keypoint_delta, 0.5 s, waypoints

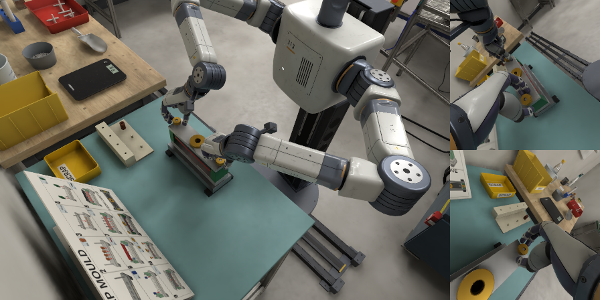R -123 713 664, 0 100 0, -95 0 30, 32, tips 15 22 125, 24 69 126, 6 69 126, -10 42 57, -22 41 52. L 20 715 511, 1 100 0, 59 0 -81, 32, tips 15 -21 125, 25 -69 126, 6 -69 125, -10 -43 56, -22 -41 51. Base. Camera 1709, 4 79 61, 100 -5 0

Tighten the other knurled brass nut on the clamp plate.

R499500500500499542500499458t500500500i500503499m501503500r500499507l501498506 L499499500525500534474500465t500499499i499497499m500497500r500503509l501502507 B500500500
